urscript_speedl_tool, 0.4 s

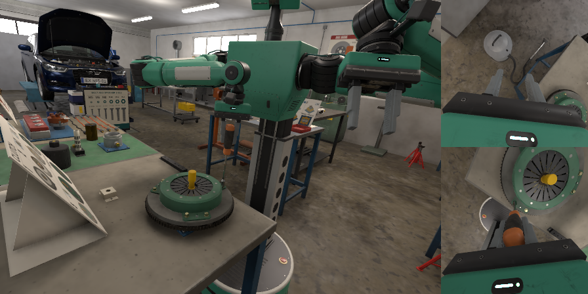R 46 209 690, -1 100 0, -100 -1 -2, 29. L 262 61 362, -12 88 -46, -97 0 26, 45. Base. Camera 445, 3 33 94, 100 -9 0

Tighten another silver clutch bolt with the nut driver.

speedl(in_tool([0.000, 0.007, 0.000, -0.01, 0.00, 1.47]), a=5) # right
rq_move(254) # right
speedl(in_tool([0.000, 0.000, 0.000, 0.00, 0.00, 0.00]), a=5) # left
rq_move(150) # left
set_base([0.000, 0.000, 0.000])
